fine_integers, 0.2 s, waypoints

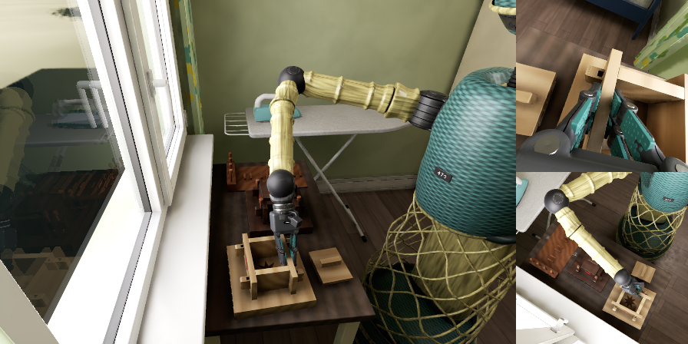R 725 -11 837, 10 53 -84, 98 -18 0, 16. Camera 1026 526 1557, -29 -78 -55, -94 35 1
72513,-1090,83739,-20792,-17407,-6118,1558

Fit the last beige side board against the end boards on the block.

72695,-1131,83715,-20796,-17422,-6150,0
